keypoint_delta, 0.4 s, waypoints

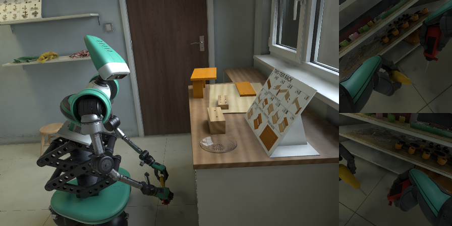R -128 1099 1349, 3 89 45, 100 -6 6, 27, tips -4 24 121, 21 58 123, 5 74 125, -12 77 121, -27 70 109. L -148 1085 1505, 12 97 -20, -96 17 24, 16, tips 14 -30 124, 24 -64 126, 5 -58 124, -10 -43 56, -22 -42 50. Base. Camera 1291, -3 36 93, 100 9 0

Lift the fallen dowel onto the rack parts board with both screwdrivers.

R500499500515500500486501498t514544481i499491497m501478491r500492498l506499499 L501499499512498498484503506t507457477i495534481m501514493r500500500l501500501 B536484500
